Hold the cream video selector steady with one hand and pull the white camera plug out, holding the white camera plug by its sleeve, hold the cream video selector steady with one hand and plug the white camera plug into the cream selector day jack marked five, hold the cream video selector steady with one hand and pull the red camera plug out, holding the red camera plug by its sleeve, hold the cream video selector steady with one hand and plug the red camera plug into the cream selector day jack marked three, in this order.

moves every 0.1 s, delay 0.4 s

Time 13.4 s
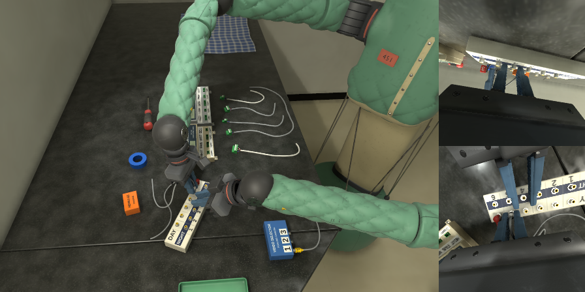C546 R480680380521597492466500406010e496585501 L482681372426562527466500406019e646642331

R501497500500500500510
R501497500500500500509
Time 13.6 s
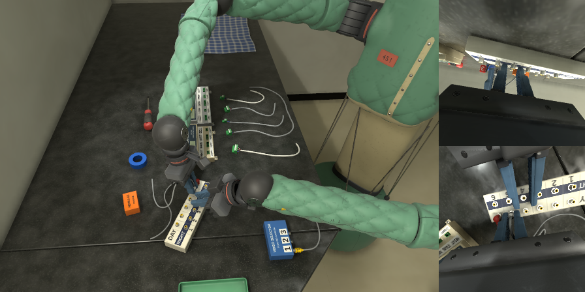C546 R480680380521597492466500406010e496585502 L482681372426562527466500406019e646642331

hold
hold
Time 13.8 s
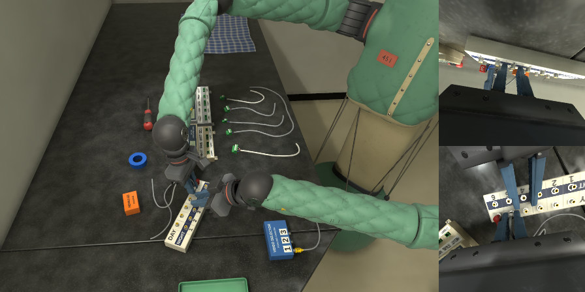C546 R480680380521597492466500406010e497584501 L482681372426561527466500406019e646642331

R501498500
R501491500
